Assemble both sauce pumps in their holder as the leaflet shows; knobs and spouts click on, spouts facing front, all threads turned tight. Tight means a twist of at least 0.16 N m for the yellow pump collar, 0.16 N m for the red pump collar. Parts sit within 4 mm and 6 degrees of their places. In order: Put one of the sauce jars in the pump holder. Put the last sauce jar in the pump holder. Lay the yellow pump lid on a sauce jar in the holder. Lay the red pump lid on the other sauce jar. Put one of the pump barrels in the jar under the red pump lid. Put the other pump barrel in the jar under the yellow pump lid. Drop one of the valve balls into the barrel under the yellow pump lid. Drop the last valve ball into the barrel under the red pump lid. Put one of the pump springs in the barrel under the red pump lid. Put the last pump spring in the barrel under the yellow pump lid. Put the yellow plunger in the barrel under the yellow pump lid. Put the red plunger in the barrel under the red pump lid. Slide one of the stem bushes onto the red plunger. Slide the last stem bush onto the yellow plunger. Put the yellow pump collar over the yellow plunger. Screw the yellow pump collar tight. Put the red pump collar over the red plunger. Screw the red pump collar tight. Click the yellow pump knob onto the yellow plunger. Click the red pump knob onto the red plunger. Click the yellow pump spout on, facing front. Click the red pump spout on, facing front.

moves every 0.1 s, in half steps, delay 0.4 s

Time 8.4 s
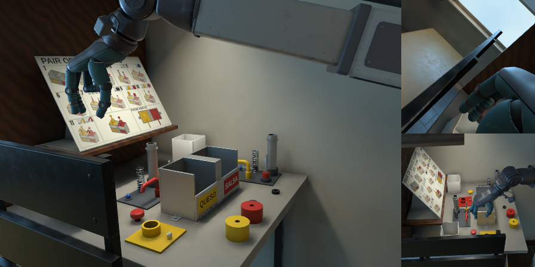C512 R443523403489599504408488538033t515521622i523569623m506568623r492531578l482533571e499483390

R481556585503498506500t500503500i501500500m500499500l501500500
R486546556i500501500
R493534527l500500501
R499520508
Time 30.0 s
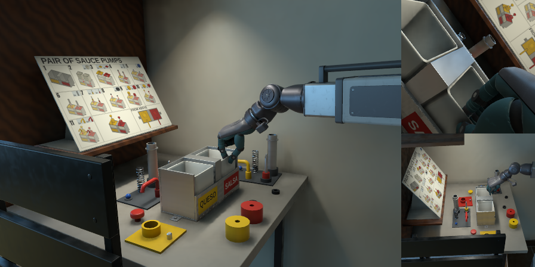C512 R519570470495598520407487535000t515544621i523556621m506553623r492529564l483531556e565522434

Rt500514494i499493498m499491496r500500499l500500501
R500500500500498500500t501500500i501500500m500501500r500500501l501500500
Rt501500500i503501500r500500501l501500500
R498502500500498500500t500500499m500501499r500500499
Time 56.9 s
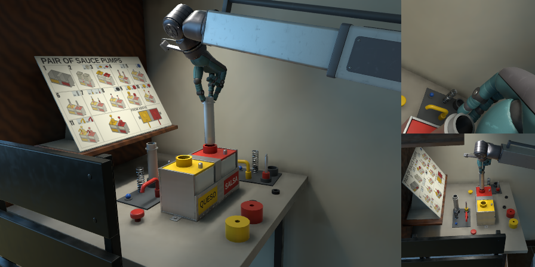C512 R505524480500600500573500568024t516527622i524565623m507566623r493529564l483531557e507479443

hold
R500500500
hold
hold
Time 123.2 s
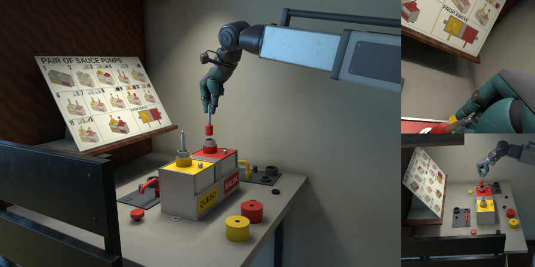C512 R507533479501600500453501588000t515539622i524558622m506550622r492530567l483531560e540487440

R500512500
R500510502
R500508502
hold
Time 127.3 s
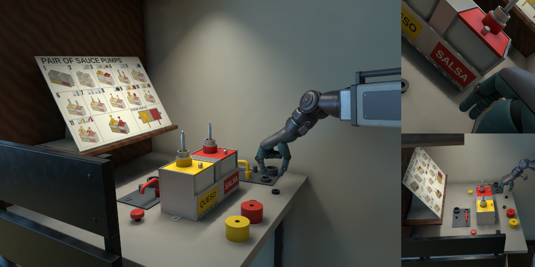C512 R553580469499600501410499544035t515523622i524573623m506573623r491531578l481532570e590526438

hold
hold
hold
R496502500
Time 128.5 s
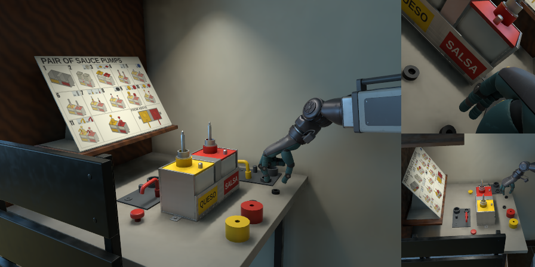C512 R554585469500600500409500542035t515523622i524573623m506573623r491531578l481532570e592531438

R498516500
R498508500
hold
hold
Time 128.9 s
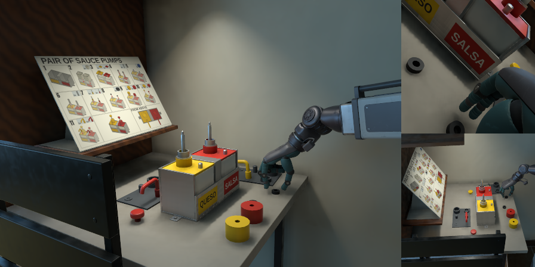C512 R554592469500600500409500541035t515523622i524573623m506573623r491531578l481532570e592537439

Rt501502500i500497500m500498500
Rt500505500i500494500m500495500
Ri500494500
Rt500505500i500494500m500495500
Rt500505500i500494500m500495500
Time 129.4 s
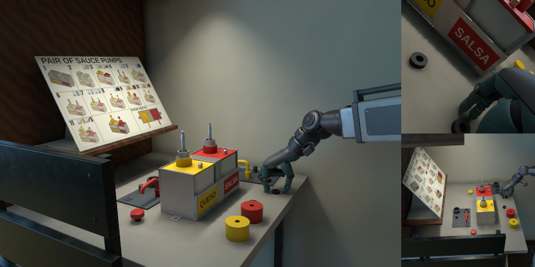C512 R554593469500600500409500542035t515523622i524573623m506573623r491531578l481532570e591537439

Rt500505500i500494499m500495500
Rt500506500i500494499m500495500
Rt500506500m500495500
Rt501501499i500501500m500495500
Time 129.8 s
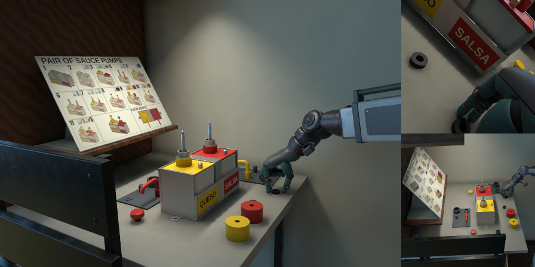C512 R554593469500600500409500542023t515527622i524564623m506566623r491531578l481532570e591537439

Rt501506498i499501500m500498499l501500500
Rt501511497i499499500m500497498r500499496l501500497
Rt501513496i499497499m500497497l502499496
R498500500t501511497m500495498r500499496
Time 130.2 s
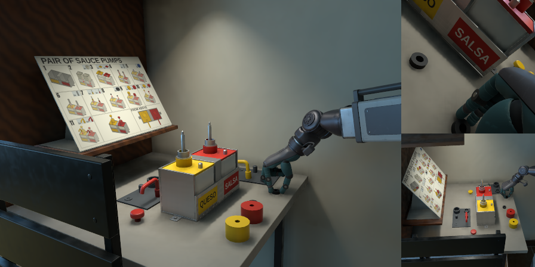C512 R554593469500600500409500542017t514528623i524560622m506562624r491531578l481532570e591537439

R498484500i499496499m500494498r500499496l502500496
R498460502t500509498m500493498r500499496l502500496
R498426502r500499496l501499496
R494398501r500499496l501499496
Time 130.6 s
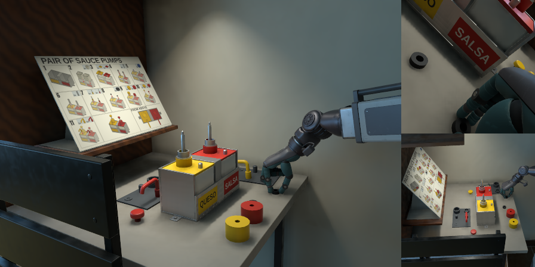C512 R554593469500600500409500542016t515531622i524562622m506563623r492530575l483531566e591537439

R482384504
R467380508r500499496l500500497
R443386512r500499496
R423396516
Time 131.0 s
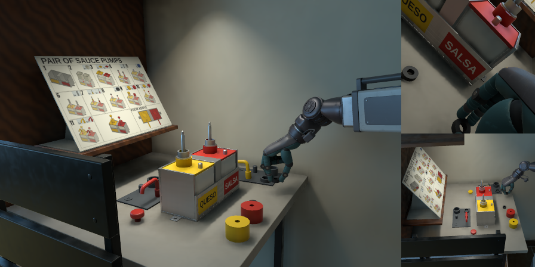C512 R553578469500600500409500541016t515530622i523561622m506562623r492529571l483530561e591525438

R406410522r500500497l500501499
R396422523
R392430522
R390434522r500501497l501500500
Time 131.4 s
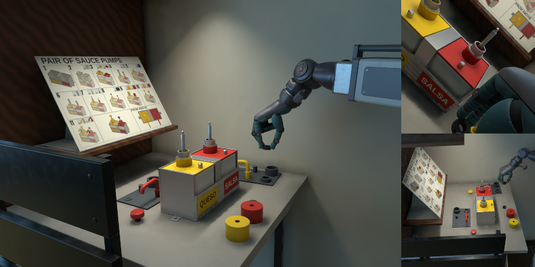C512 R543553471500600500409500541016t515530622i523561622m506562623r492528567l483530558e582505441

R392444522
R402460521
R437492513
R473522507
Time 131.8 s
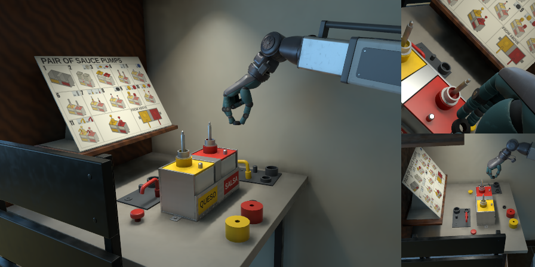C512 R519537476501600500409501541016t515530622i523561622m506562623r492528565l483531557e561491448

R494524503
hold
hold
hold
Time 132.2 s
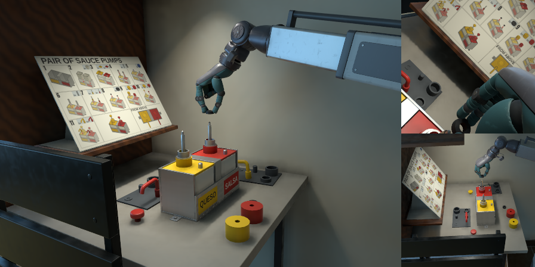C512 R505534479501600500409501541016t515530622i523561622m506562623r492529564l483531556e548488452

hold
hold
hold
R500504500
R500508500
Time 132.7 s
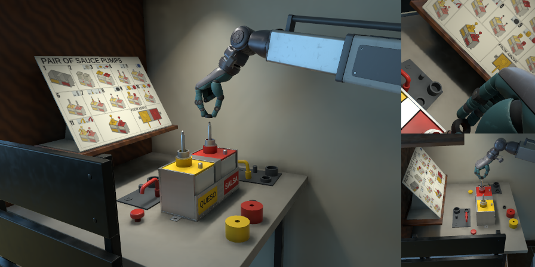C512 R505535479500600500409500541016t515530622i523561622m506562623r492529564l483531556e548489452

R500510500
R498510500
R498510500
R500510500
R500510500
R498510500
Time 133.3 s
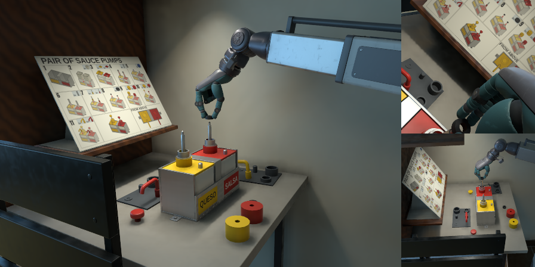C512 R505537479500600500409500541016t515530622i523561622m506562623r492529564l483531556e548491452

R498510500
R500512500
R500512500
R498510502
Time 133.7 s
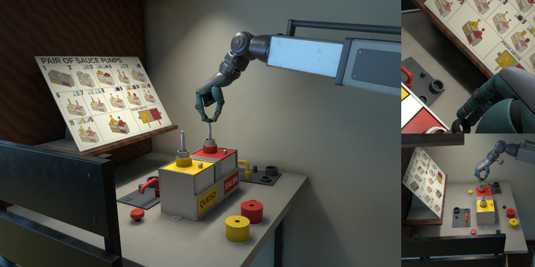C512 R505539479500600500409500541016t515530622i523561622m506562623r492529564l483531556e548493452

R498508502
hold
R500502500
hold
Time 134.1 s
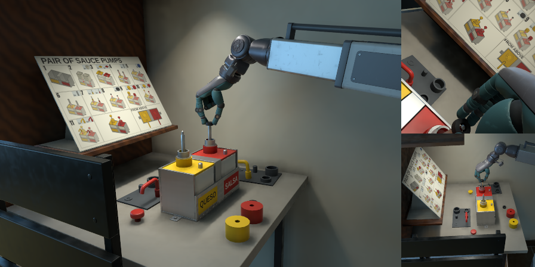C512 R505541479500600500409500541016t515530622i523561622m506562623r492529564l483531556e548494452

hold
hold
R498510500
R498522500t499509497
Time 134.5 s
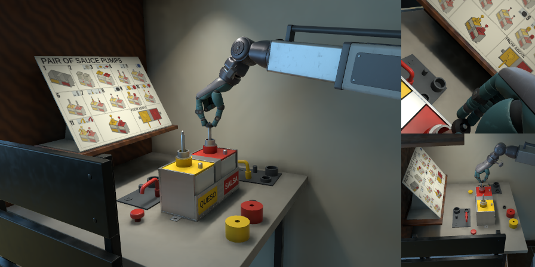C512 R505542479500600500409500541016t515530622i523561622m506562623r492529564l483531556e548495452

R500530500
R500534500
R498532502
R498526502
R500514500
hold
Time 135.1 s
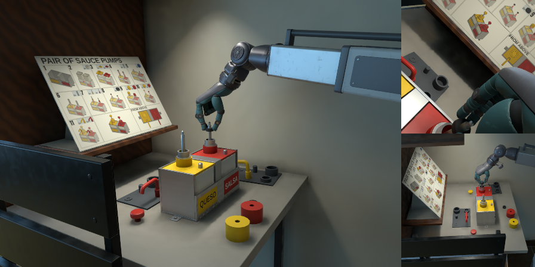C512 R505546479500600500409500541016t514530622i523561622m506562623r492529564l483531556e548499452

R498500500
hold
Rt501507498i500498500m500495498
Rt500502499i500499500m500498499r500500499
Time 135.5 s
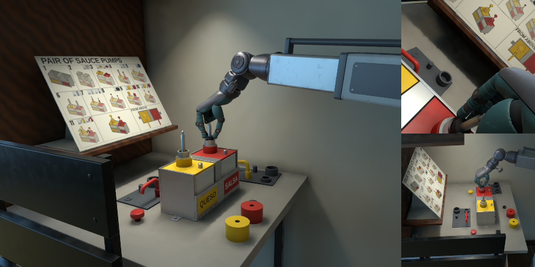C512 R505552479500600500409500541016t514530622i523561622m506562623r492529564l483531556e548503452

R500500500500502500500t500499500i500501500m500501500r500500499l499500500
Rr499500500l499500500
R498500500500502500500i500501500m500501500r499500500l501500500
Rt500499500i500502500m500501500r500500501l501500500
R500500502500502500500t500497500i500504500m500503500r501500500
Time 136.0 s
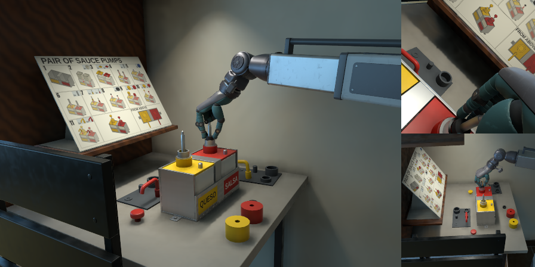C512 R505552479500600500409500541017t514530622i524561623m506562623r492529564l483531556e548503452

Rt500494500i500508500m500508500r500500503l500500502
Rt501495500r499501507l500500508
R498500500t501498499m500504499r499501505l500499508
Ri500502500l500501509
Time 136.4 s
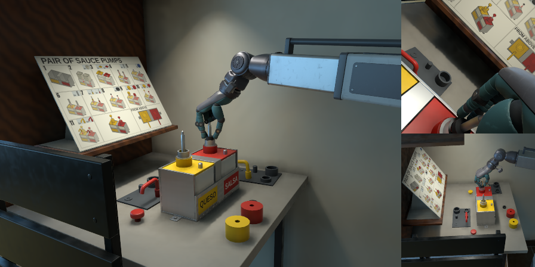C512 R505552479500600500410500543020t513528622i524563623m506564623r492529565l483531556e548503451

R498496500t501500500r500501503l500501504
R500482500t501499500i500502500m500501500r500501503l500501503
R500464500r500501503l500501502
R498442500r500501503l500501502
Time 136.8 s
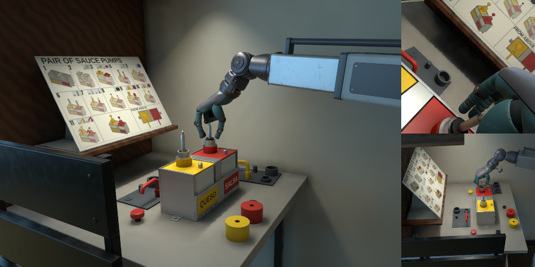C512 R505552479500600500410500543032t514524622i524570623m506571623r492530571l483530563e548503451

R504432496l500501502
R529448471500492500500r500500502l500501502
R558474444498482500500l500501503
R578498423498478500500l500500503
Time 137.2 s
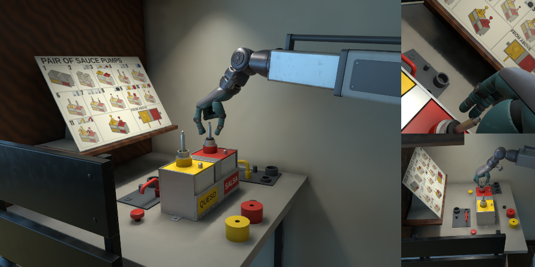C512 R505546479500600500410500544034t515523622i524572623m506572623r492531575l482531567e548497451

R586518416500476500500l500500501
R582540419500476500500l500500501
R569562430498480498500
R549586449498484498500
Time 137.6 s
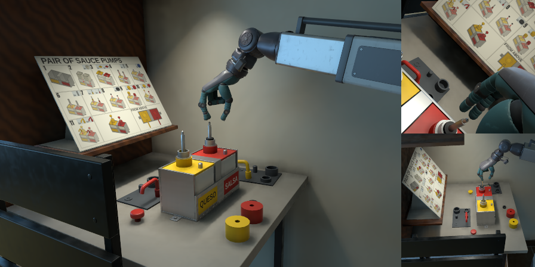C512 R512537472500600500407500538034t515523622i524572623m506572623r492531577l482532569e555491446

R531598469498490498500
R514602484
R504604496500498498500
R498602500
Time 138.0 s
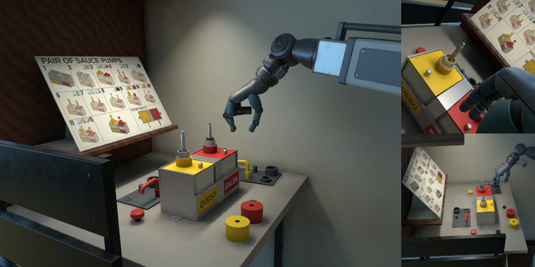C512 R529544455499600500402499522034t515523622i524572623m506572623r492531578l482532570e572498433

R498596500500500500500
R500576500
R500550500
R498524500
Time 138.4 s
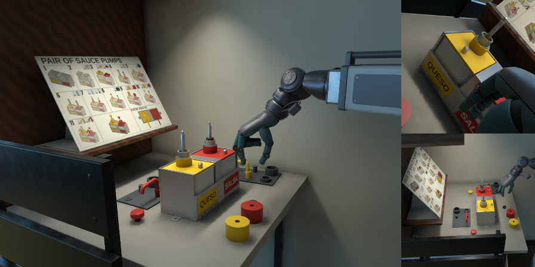C512 R533570450500600500401500517034t515523622i524572623m506572623r492531578l482532570e576520430

R498506500
hold
hold
R498510500
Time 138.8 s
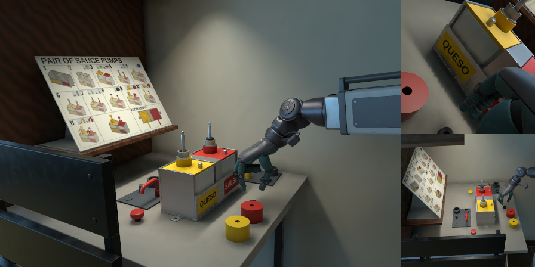C512 R533584450500600500401500517034t515523622i524572623m506572623r492531578l482532570e576530430

R498522502
R498534502
R498538500
R498530500
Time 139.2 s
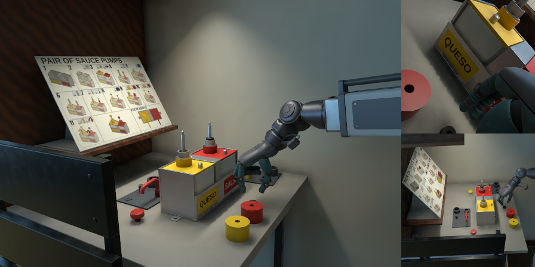C512 R533585450500600500401500517034t515523622i524572623m506572623r492531578l482532570e576531429

R500518500
hold
R498502502
hold
